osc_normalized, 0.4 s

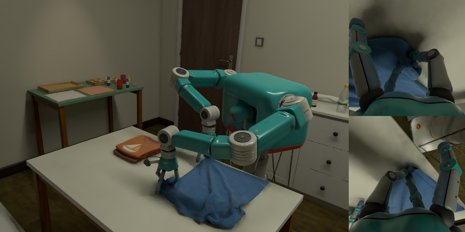R 297 16 33, 0 0 -100, -51 86 0, 0, tips 0 -7 124, 75 0 122, 0 5 127, -75 0 122. L 540 164 10, 0 1 -100, 71 -70 0, 16, tips 0 16 120, 89 0 115, 0 -13 119, -87 0 115. Base. Camera 844 1116 655, -30 -89 -33, -95 31 3

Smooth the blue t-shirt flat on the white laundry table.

[0.000, 0.000, 0.000, 0.000, 0.000, 0.000, 1.00, 0.000, 0.000, 0.000, 0.000, 0.000, 0.000, 0.000, 0.000, 0.000, 0.000, 0.000, 0.000, 0.001, 0.001, -0.017, 0.000, 0.000, 0.000, 1.00, 0.000, -0.034, -0.011, -0.039, 0.000, 0.023, 0.000, 0.034, -0.013, 0.038, 0.000, 0.023, 0.000, 0.000, 0.000]
